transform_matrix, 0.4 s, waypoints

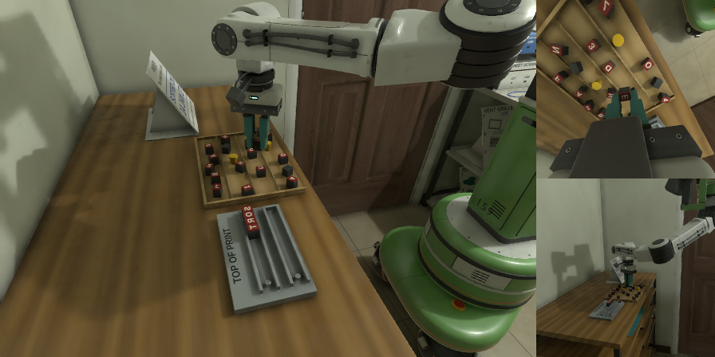R 778 50 82, 0 0 -100, -93 37 -1, 19. Base. Camera 863 634 412, -15 -79 -59, -98 18 0
matrix: -0.372 -0.928 0.004 0.778 -0.928 0.372 -0.004 0.050 0.002 -0.005 -1.000 0.082; gripper: 0.019
base: 0.000 0.000 0.000

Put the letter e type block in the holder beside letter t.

matrix: -0.096 -0.990 0.100 0.803 -0.995 0.098 0.007 0.201 -0.016 -0.098 -0.995 0.085; gripper: 0.000
